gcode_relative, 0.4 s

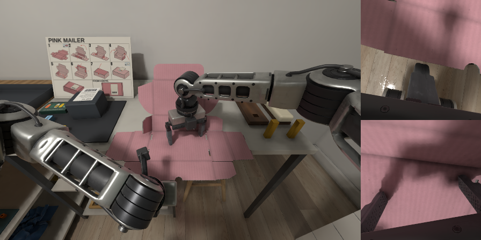R 489 -23 795, 0 0 -100, 34 -94 0, 110. L 314 62 760, 47 0 -88, 0 -100 1, 0. Base. Head 0 40. Camera 124 -1 1180, 77 -1 -64, -1 -100 0

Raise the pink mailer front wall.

T1 G91 G1 X0.0 Y0.0 Z0.0 A0.0 B0.0 C0.0 S110.0
T2 G91 G1 X9.6 Y-0.4 Z9.4 A0.0 B-1.7 C0.0 S0.0
